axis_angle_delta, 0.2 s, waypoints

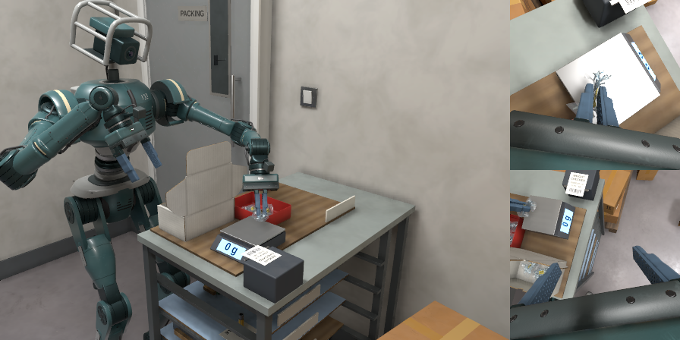R 511 -198 293, 45 23 -86, 47 -88 1, 110. L 628 128 101, 38 -32 -87, -65 -76 0, 7. Base. Camera 1453 -785 664, -65 69 -32, 73 69 2

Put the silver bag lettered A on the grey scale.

right position: -0.1 0.0 0.0
left position: 0.2 -1.7 -1.5; rotation: 0.13 0.35 -0.93 3.0; gripper: 5.4
base: 0.0 0.0 0.0
